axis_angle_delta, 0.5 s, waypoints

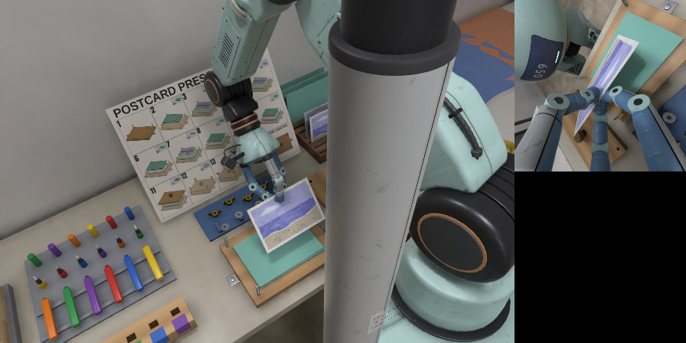R 308 116 916, -66 -8 -75, 75 8 -66, 0, tips 0 -8 146, 5 4 146, -6 4 146. Base. Camera -150 318 1559, 63 -22 -75, -42 -90 -8

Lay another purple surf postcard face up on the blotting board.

position: -0.7 3.5 -3.1; rotation: -0.02 1.00 -0.06 3.5; thumb: 0.0 1.0 -0.5; index: -1.3 -0.8 -0.9; middle: 1.2 -0.8 -0.8
base: 0.0 0.0 0.0
